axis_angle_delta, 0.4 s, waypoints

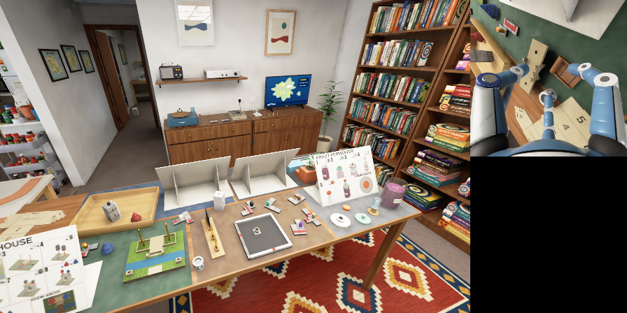R 560 178 104, 1 -63 -77, -1 77 -63, 71, tips 0 -44 147, 37 21 147, -38 22 146. Base. Camera -126 -717 801, 87 -17 -47, -20 -98 -2

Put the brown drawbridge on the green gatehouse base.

position: 0.0 0.0 -0.5; rotation: 0.87 -0.37 0.33 0.4; gripper: 7.1; thumb: 0.0 0.0 0.0; index: 0.1 0.0 0.0; middle: 0.0 0.0 0.0
base: 0.0 0.0 0.0
